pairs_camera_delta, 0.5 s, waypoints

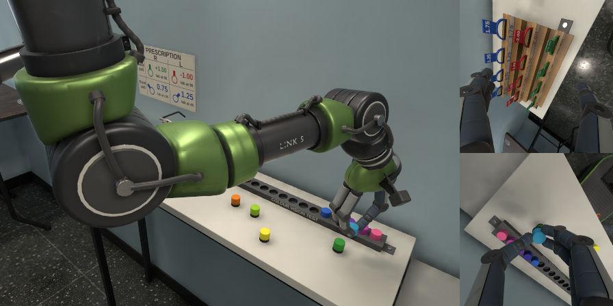R 234 134 590, -6 88 47, -96 8 -28, 11, tips 0 -13 145, 12 16 146, -12 15 146. L -361 -69 875, 18 57 80, -41 79 -46, 126, tips 0 75 145, 12 -74 147, -12 -74 147. Base. Camera 472, 3 -88 -48

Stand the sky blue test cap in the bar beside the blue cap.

R: position x=-35 y=-49 z=+100 rotation rx=+0.7 ry=-12.6 rz=-6.6 grip=-11 thumb thumb_x=+0 thumb_y=+11 thumb_z=-5 index index_x=+0 index_y=-10 index_z=-3 middle middle_x=+0 middle_y=-9 middle_z=-3 | L: position x=+0 y=+0 z=+0 rotation rx=+0.0 ry=+0.0 rz=-0.1 | base forward=+0 left=+0 turn_left=+0.0
